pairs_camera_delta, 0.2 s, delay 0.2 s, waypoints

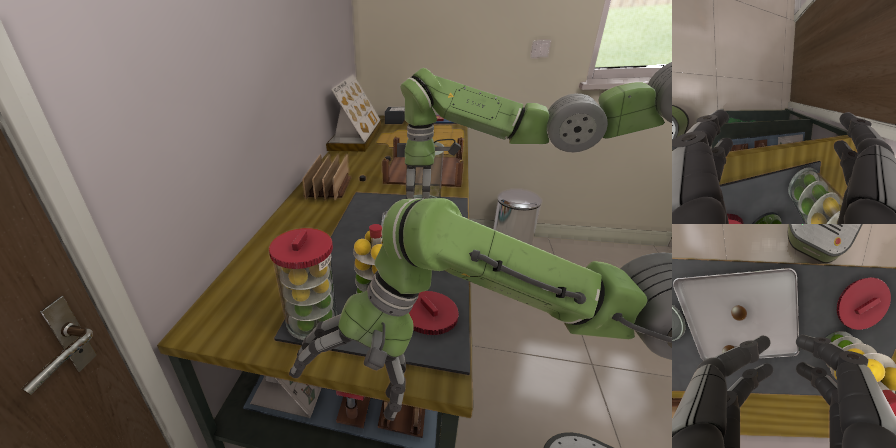R 207 -72 943, 8 86 50, -22 50 -83, 28, tips 19 -22 146, 18 22 146, -18 22 147, -18 -22 147. L 14 223 535, -34 84 41, -92 -39 4, 125, tips 19 71 147, 18 -71 147, -18 -70 147, -18 70 147. Base. Camera 632, -8 -86 -50

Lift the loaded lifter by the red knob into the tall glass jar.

R: position x=-31 y=+12 z=-32 rotation rx=+2.5 ry=-18.0 rz=-5.3 grip=-1 thumb thumb_x=+0 thumb_y=+0 thumb_z=+1 index index_x=+0 index_y=+0 index_z=-1 middle middle_x=+0 middle_y=+0 middle_z=+0 ring ring_x=+0 ring_y=+0 ring_z=+0 | L: position x=+0 y=+0 z=+1 rotation rx=-0.2 ry=+0.1 rz=-0.1 grip=-1 thumb thumb_x=+0 thumb_y=-1 thumb_z=+0 index index_x=+0 index_y=+0 index_z=+0 middle middle_x=+0 middle_y=-1 middle_z=+0 ring ring_x=+0 ring_y=+1 ring_z=+0 | base forward=+1 left=+0 turn_left=+0.0
